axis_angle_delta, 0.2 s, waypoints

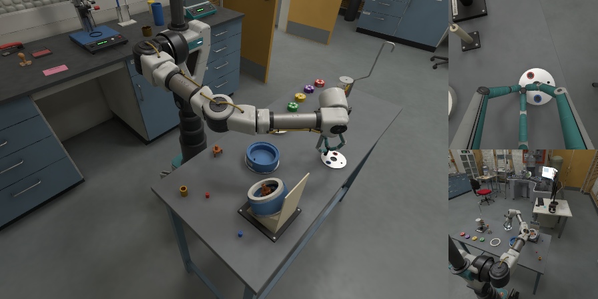R 707 122 48, 7 37 -93, 69 -68 -22, 10, tips 0 -11 199, 10 6 199, -10 6 199. Base. Camera 855 -701 767, -46 53 -71, 76 65 0

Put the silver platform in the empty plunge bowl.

position: -0.1 -0.1 1.4; gripper: 0.0; thumb: 0.0 0.7 -0.3; index: -0.9 -0.5 -0.4; middle: 0.9 -0.5 -0.3
